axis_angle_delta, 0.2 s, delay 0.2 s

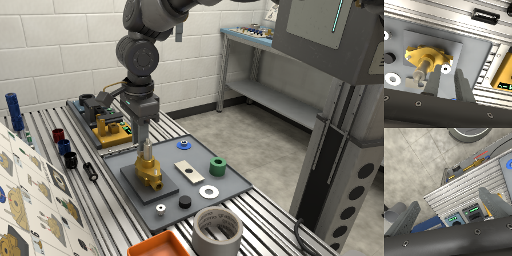R 412 -330 1130, 0 0 -100, 0 100 0, 110. L 584 54 957, 0 0 -100, 29 -96 0, 25. Base. Camera 656 652 1325, -28 -83 -48, -96 29 6

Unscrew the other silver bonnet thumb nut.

right position: 0.0 0.0 0.0
left position: 0.0 0.0 0.1; rotation: 0.00 0.00 -1.00 56.2
base: 0.0 0.0 0.0
